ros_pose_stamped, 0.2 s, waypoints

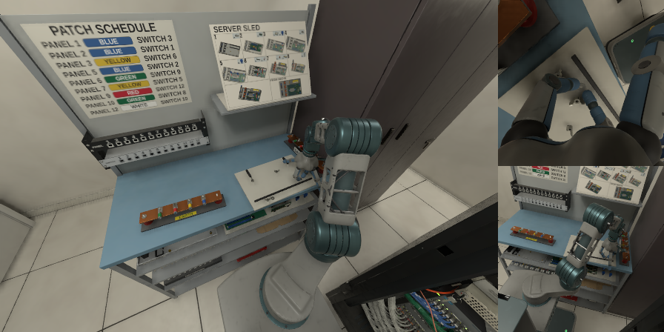R 460 -325 26, 0 0 -100, -25 97 0, 13, tips 0 -16 157, 124 0 138, 0 16 157, -124 0 138. Base. Camera 16 134 675, 67 -25 -70, -35 -94 0
pose: {position: {x: 0.4605, y: -0.3252, z: 0.0257}, orientation: {x: -0.127, y: 0.992, z: 0.002, w: 0.001}}
gripper: {position: 0.0135}
thumb: {thumb_x: 0.0000, thumb_y: -0.0162, thumb_z: 0.1573}
index: {index_x: 0.1239, index_y: 0.0000, index_z: 0.1383}
middle: {middle_x: 0.0000, middle_y: 0.0163, middle_z: 0.1574}
ring: {ring_x: -0.1239, ring_y: 0.0000, ring_z: 0.1383}
base: {forward: 0.0000, left: 0.0000, turn_left: 0.000}

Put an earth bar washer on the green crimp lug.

pose: {position: {x: 0.4604, y: -0.3253, z: 0.0246}, orientation: {x: -0.126, y: 0.992, z: 0.002, w: 0.000}}
gripper: {position: 0.0035}
thumb: {thumb_x: 0.0000, thumb_y: -0.0112, thumb_z: 0.1573}
index: {index_x: 0.1236, index_y: 0.0000, index_z: 0.1382}
middle: {middle_x: 0.0000, middle_y: 0.0113, middle_z: 0.1574}
ring: {ring_x: -0.1237, ring_y: 0.0000, ring_z: 0.1382}
